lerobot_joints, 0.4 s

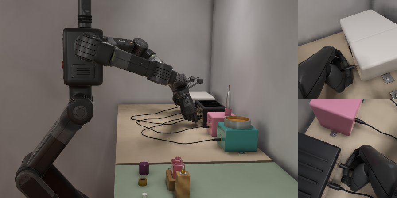R joints 71 -7 -95 53 -127 84 -7, 558 60 25, 42 34 -84, -8 -91 -41, 2, tips 18 34 106, 19 56 108, 7 45 64, -10 43 57, -22 42 51. L joints 87 35 -126 77 -130 70 -20, 584 355 26, 40 -2 -92, -4 -100 0, 2, tips 17 -34 106, 19 -57 108, 7 -45 63, -10 -43 57, -22 -41 51. Torso joints 332. Base. Camera 29 -1675 484, 16 97 -19, 99 -16 1
{"right_j1.pos": 71.1, "right_j2.pos": -7.4, "right_j3.pos": -94.6, "right_j4.pos": 52.5, "right_j5.pos": -127.2, "right_j6.pos": 83.9, "right_j7.pos": -6.6, "right_grip.pos": 2, "right_thumb_x.pos": 18.5, "right_thumb_y.pos": 33.7, "right_thumb_z.pos": 106.4, "right_index_x.pos": 18.6, "right_index_y.pos": 56.4, "right_index_z.pos": 108.1, "right_middle_x.pos": 6.6, "right_middle_y.pos": 45.0, "right_middle_z.pos": 63.7, "right_ring_x.pos": -9.9, "right_ring_y.pos": 43.3, "right_ring_z.pos": 56.7, "right_little_x.pos": -21.8, "right_little_y.pos": 41.6, "right_little_z.pos": 51.2, "left_j1.pos": 87.1, "left_j2.pos": 34.7, "left_j3.pos": -125.7, "left_j4.pos": 76.8, "left_j5.pos": -129.5, "left_j6.pos": 69.7, "left_j7.pos": -20.0, "left_grip.pos": 2, "left_thumb_x.pos": 17.2, "left_thumb_y.pos": -33.9, "left_thumb_z.pos": 106.4, "left_index_x.pos": 18.6, "left_index_y.pos": -56.7, "left_index_z.pos": 108.1, "left_middle_x.pos": 6.7, "left_middle_y.pos": -44.8, "left_middle_z.pos": 63.3, "left_ring_x.pos": -10.3, "left_ring_y.pos": -43.2, "left_ring_z.pos": 56.7, "left_little_x.pos": -22.1, "left_little_y.pos": -41.5, "left_little_z.pos": 51.0, "t1.pos": 332.3, "forward.pos": 0.0, "left.pos": 0.0, "turn_left.pos": 0.0}

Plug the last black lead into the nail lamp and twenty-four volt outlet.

{"right_j1.pos": 71.1, "right_j2.pos": -7.6, "right_j3.pos": -94.6, "right_j4.pos": 51.9, "right_j5.pos": -127.2, "right_j6.pos": 83.7, "right_j7.pos": -6.9, "right_grip.pos": 0, "right_thumb_x.pos": 19.4, "right_thumb_y.pos": 41.7, "right_thumb_z.pos": 103.4, "right_index_x.pos": 20.5, "right_index_y.pos": 48.4, "right_index_z.pos": 102.9, "right_middle_x.pos": 6.6, "right_middle_y.pos": 45.0, "right_middle_z.pos": 62.7, "right_ring_x.pos": -10.2, "right_ring_y.pos": 42.8, "right_ring_z.pos": 56.1, "right_little_x.pos": -21.5, "right_little_y.pos": 41.6, "right_little_z.pos": 51.2, "left_j1.pos": 86.9, "left_j2.pos": 34.4, "left_j3.pos": -125.6, "left_j4.pos": 76.2, "left_j5.pos": -129.4, "left_j6.pos": 69.4, "left_j7.pos": -20.3, "left_grip.pos": 0, "left_thumb_x.pos": 19.4, "left_thumb_y.pos": -41.9, "left_thumb_z.pos": 102.3, "left_index_x.pos": 20.5, "left_index_y.pos": -48.5, "left_index_z.pos": 103.0, "left_middle_x.pos": 6.7, "left_middle_y.pos": -44.8, "left_middle_z.pos": 62.3, "left_ring_x.pos": -10.7, "left_ring_y.pos": -42.8, "left_ring_z.pos": 56.1, "left_little_x.pos": -21.8, "left_little_y.pos": -41.4, "left_little_z.pos": 51.0, "t1.pos": 332.3, "forward.pos": 0.1, "left.pos": 0.0, "turn_left.pos": 0.0}
